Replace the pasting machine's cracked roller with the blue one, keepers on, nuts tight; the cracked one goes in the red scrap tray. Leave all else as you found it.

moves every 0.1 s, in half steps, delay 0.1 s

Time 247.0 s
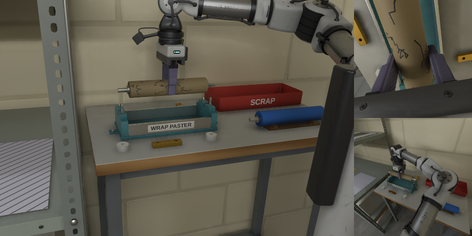C521 R500561465500600500470500595043e589513453

R580482572
R582490573502500501500
R583496571
R585498572
R585498572
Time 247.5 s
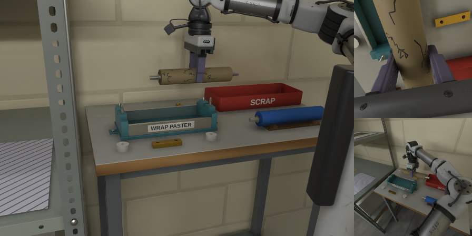C521 R523558485500600500470500595043e608515453

R582496573
R582496573
R582496573
R583498571e532498491
R583496571e525494491
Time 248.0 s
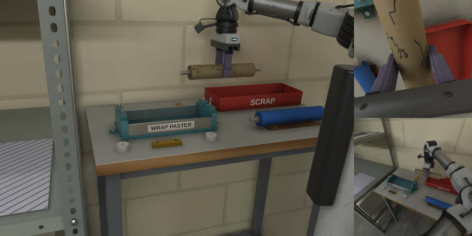C521 R543558502500600499470501595043e616517452

R583494571e520498493
R582496573
R582498573
R579496570503500499500
R567496558
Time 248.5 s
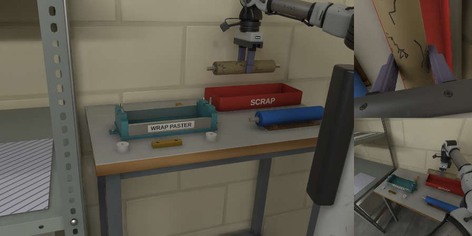C521 R567558522500600499470501595043e621518451

R551496545
R527496524
hold
hold
hold
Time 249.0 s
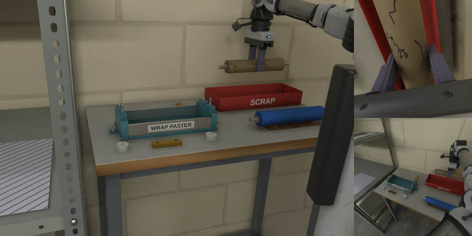C521 R574558528500600500470500595043e620519452

hold
R500494500
hold
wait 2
R524514504
R554532510
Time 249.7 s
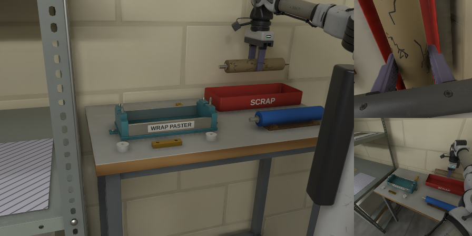C521 R575559528500600500470500595043e621519451

R581550514
R587556514
R582564512500502500500
R567570510
R538566507
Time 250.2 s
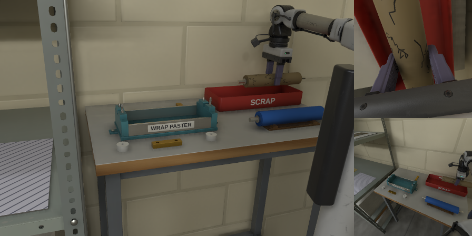C521 R595575532500600500471500596043e632527449

R513556501
R500540500
R500548500
hold
R500548500
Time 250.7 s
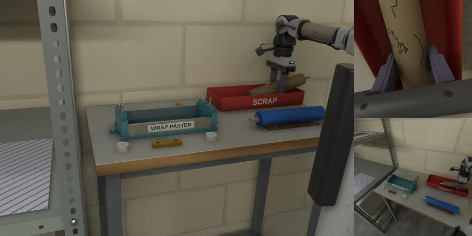C521 R597580532500600501470499595043e634530449

R500548500
R500542500
R500538500
R500518500
R500494500
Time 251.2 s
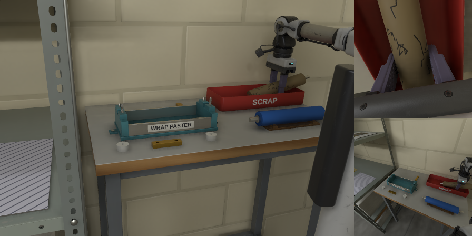C521 R597580532500600501470499596043e634530449

R500474500
R496454498499500502500
R469446487499500508500
R440454477496500516500
R423472472494498519500
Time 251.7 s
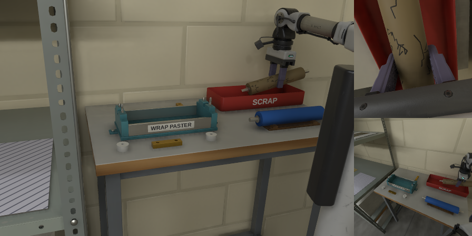C521 R591572530495600499471500596043e632526449

R421484472493498521500
R432494476494500519500
R449496483495500513500
R472496489497500507500
hold
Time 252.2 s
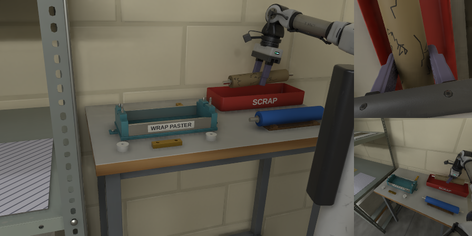C521 R576571525482598494470500595043e631528450

hold
hold
R501526503498500506500
R503554503496500509500
R504566502497500507500
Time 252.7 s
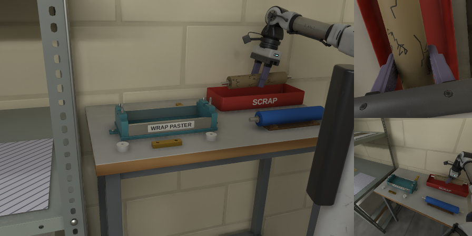C521 R576576525478597493470500595043e632532450

R500554500
R500536500
R502522501
R503510499
R501500498
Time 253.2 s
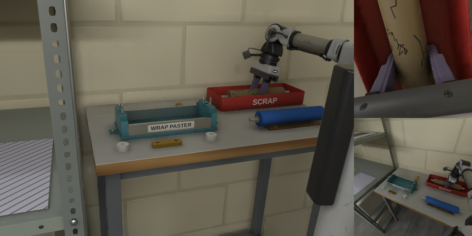C521 R576586525477597492470501595043e634537450

hold
hold
R498498499502500501521
hold
hold
hold
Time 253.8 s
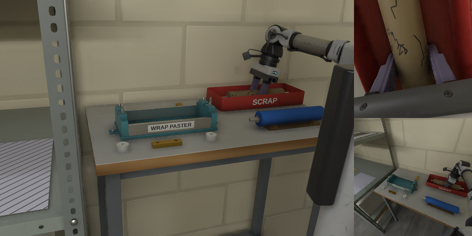C521 R576586525477597493470499595059e634538450

hold
hold
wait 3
R502502501
hold
R502502501
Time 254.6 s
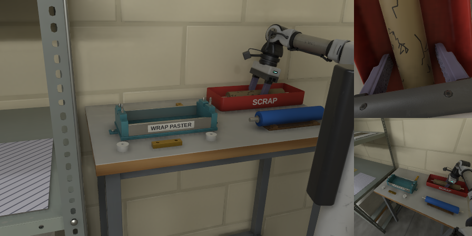C521 R576586525477597493470500595064e634538450

hold
hold
hold
R500478500
R500452500
R500424500
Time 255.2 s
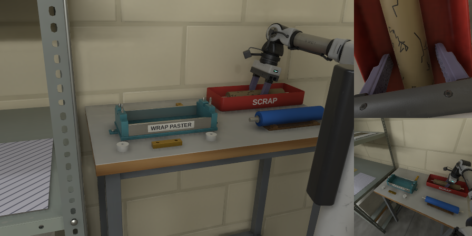C521 R576582525477597493470500595064e634536450

R501410498498500499506
R506408481499500497500
R511420459502500494500
R520450430504500491500
R524478410503500488500
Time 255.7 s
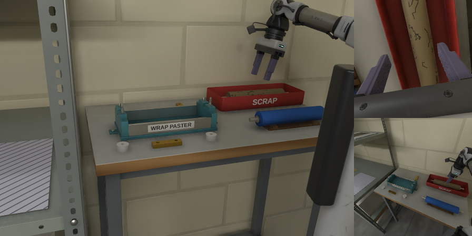C521 R578562520479598494470499596070e635526448

R529496399503500488500
R529500399503498488500
R529500399504498486500
R529502399502500486500
R529502399503500488500
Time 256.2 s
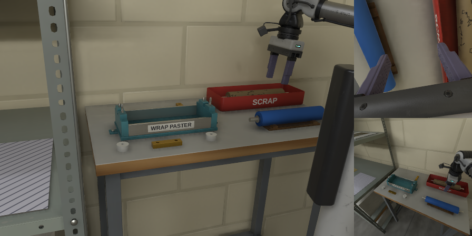C521 R585561494491600498470499595070e653520434

R527502403503500488500
R523502419502498490500e533478451
R517502438499498491500
R510502465500500496500
hold
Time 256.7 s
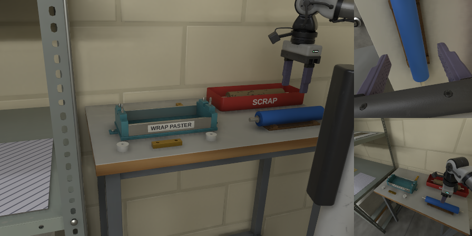C521 R591561474500600500469500595070e663515421

hold
hold
R499524502
R500550504
R500572506
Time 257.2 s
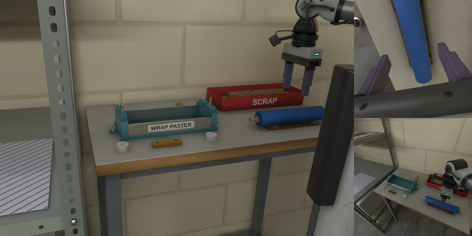C521 R591564474500600500470500595070e664516420

R500580504
R499572502
R500556500
R500538500
R500526500
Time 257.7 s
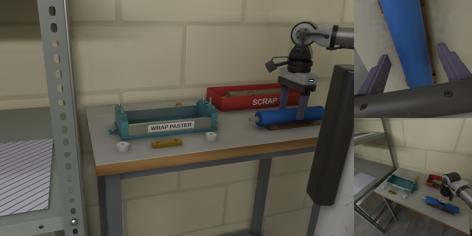C521 R591583475500600500469500595070e666525422

R498514499
hold
R500500500
R502500501500502500460
R502500501500502500460
R500500500500500500460
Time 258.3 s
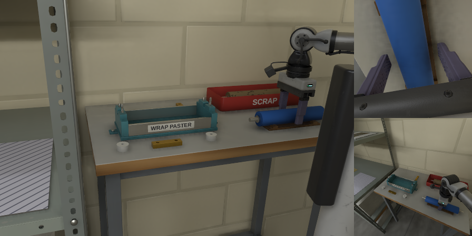C521 R591584475500600500470500595070e666525422

hold
R500500500500500500460
R500500500500500500460
R501500498500500500490
R501500498500500500490
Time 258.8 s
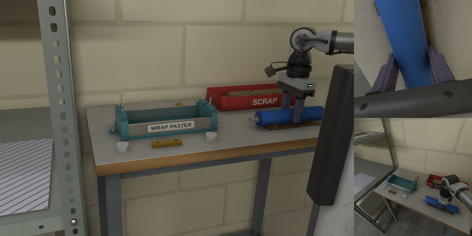C521 R591584475500600500470500595043e666525422

R501500498500500500490
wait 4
R500486500
R501468498
R500446500
R500428500
R494410500
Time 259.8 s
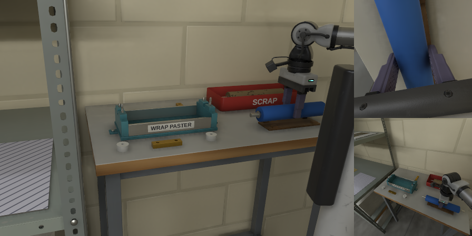C521 R591577474500600500470500595043e665521421

R482402497
R448420494
R418450490497500501500
R398476486
R394490484498500504500
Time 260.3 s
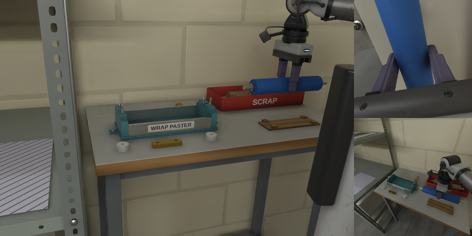C521 R581560473499600500470500595043e658513425

R391496485e434504559
R393496486500500504500e428520563
R391498485e422512557
R392496483498500504500
R392496483
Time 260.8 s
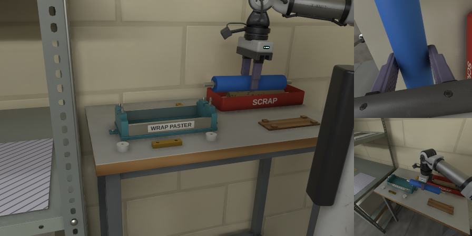C521 R550559469497600499470500596043e635513443

R391496485498500504500
R391496485
R391496485
R391496485498500504500
R393496486
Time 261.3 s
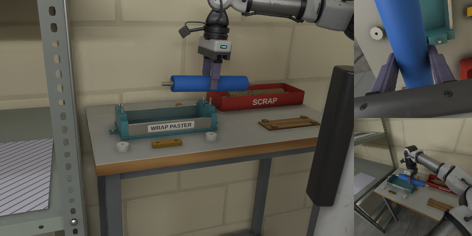C521 R521559466495600498470500596043e611511451

R395500487500500504500
R400506487
R424520490
R453530493499500502500
R481524499
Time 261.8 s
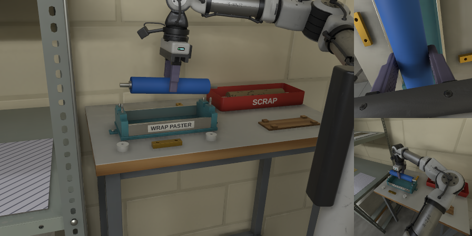C521 R497562463493600498470500596043e591514453

hold
hold
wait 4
R501494498
hold
hold
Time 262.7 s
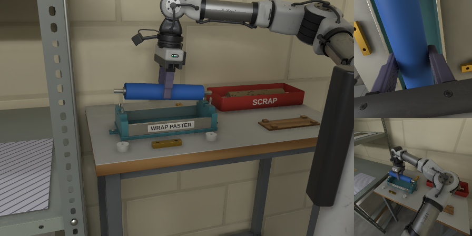C521 R496564462493600498471500596043e591514453

hold
R500510500
R500524500
R502532501
R502528501
R500522500
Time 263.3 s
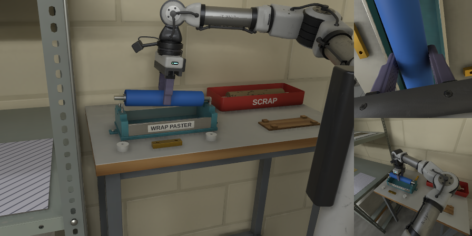C521 R496570463493600498471500596043e591516454

R501516498
R504508500
R508502501
R507502503501502498500
R504506502501502492500
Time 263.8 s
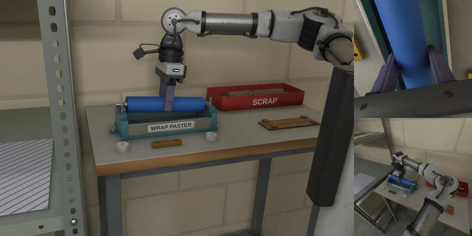C521 R497574463493600498470500596043e592518455

R500508500503502488500
R500508500504502491500
R501504498502500494500
hold
hold
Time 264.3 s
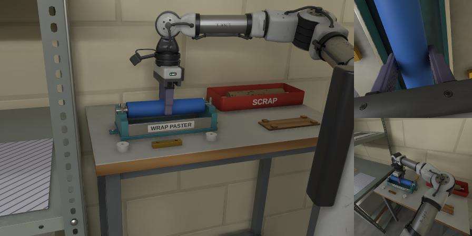C521 R497576463500600500471500596043e588518454

hold
R498498499500500500519
hold
hold
hold
hold
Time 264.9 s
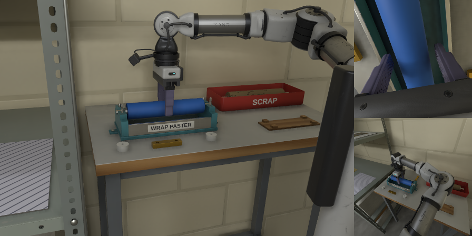C521 R497576463500600500471500596062e587518454

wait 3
R500502500
hold
R500502500
hold
hold
R500476500
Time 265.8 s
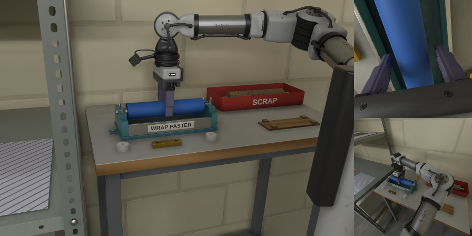C521 R497577463500600500471500596062e587518454

R501450498500506500534
R501428483500530500500e501474492
R502426464500560500500e501476492
R502446449500586500500e502484494
R502472442498602499500e502490496
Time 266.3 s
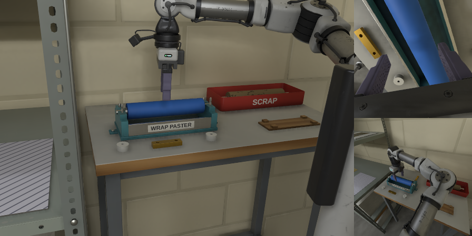C521 R497561456500600500508500600086e588512452

R504492439498608499500e500500500
R504502437498610499500e500500500
R504514437498610499500e497508503
R503524441496604498500e496512505
R501540455496578498500e496514505
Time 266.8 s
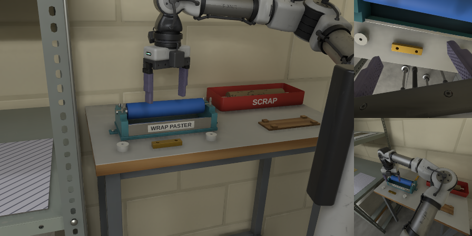C521 R497563440500600500586500550096e588513453

R501548472498550499500
R501534487500524500500
hold
hold
R500500500
R501504498
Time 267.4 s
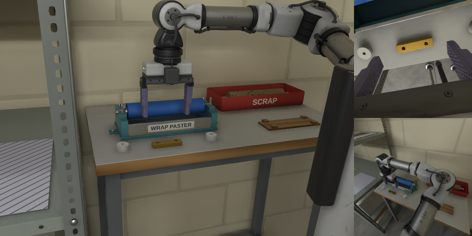C521 R498569437500600500596500529096e587514453

R503520493
R504540486
R505556483
R505560483
R504554486
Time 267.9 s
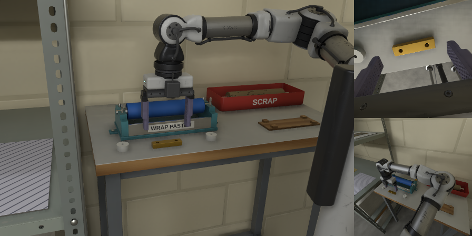C521 R499580434500600500596500530096e587518454

R502542494
R501528498
R500520500
hold
R500504500
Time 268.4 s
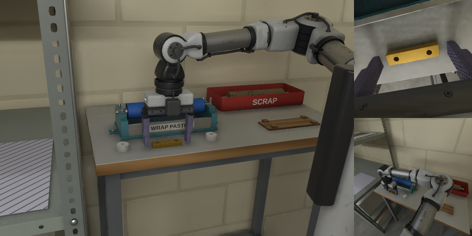C521 R499587433500600500596500530096e587521455

hold
R500500500500500500460
R500500500500500500460
R500500500500500500460
hold
R500500500500500500460
R500500500500500500460
R500500500500500500490
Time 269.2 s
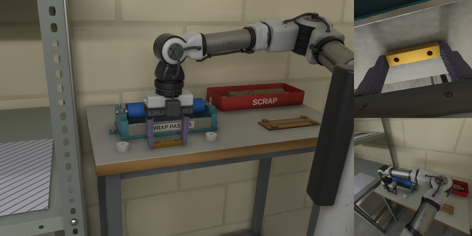C521 R499587433500600500595500530076e587521455

R500500500500500500490
R500500500500500500490
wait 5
R500492500
R500482500
R501464503
R501446503
R499420502
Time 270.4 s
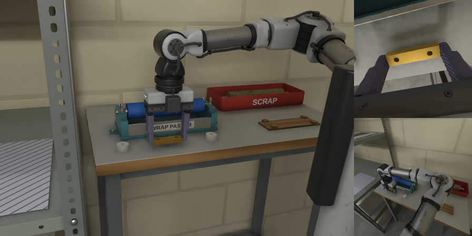C521 R499582433500600500596500530076e588518455

R497404501500496500500
R488400508500482500500e488472488
R473406517500462500500
R453434530500434500500
R435462542502410501500
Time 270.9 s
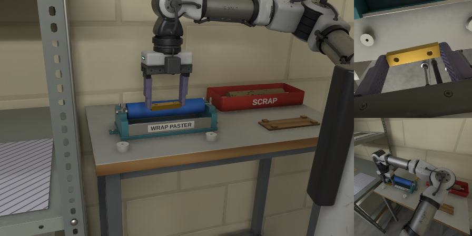C521 R495559435500600500588500547076e583512452

R426486547502396501500
R424496548504392502500
R425500549504394502500
R426502547503396503500
R433502542501406503500
